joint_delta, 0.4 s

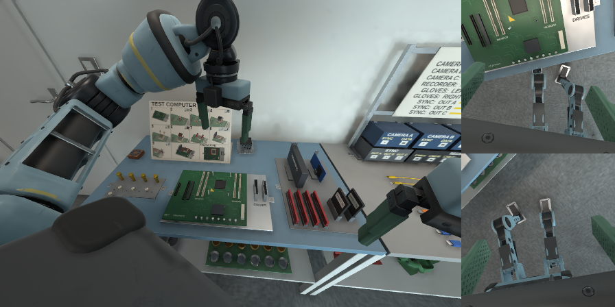R joints 120 29 -59 121 -67 115 -82, 345 -120 333, 0 0 -100, 0 -100 0, 110. L joints 125 46 -69 104 -75 115 -118, 457 240 339, 1 0 -100, 0 -100 0, 110. Torso joints 426. Base. Head 32 39. Camera 175 45 541, 66 41 -63, 53 -85 0

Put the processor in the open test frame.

R501499500500501500502500 L500501501500501500500500 B565543628
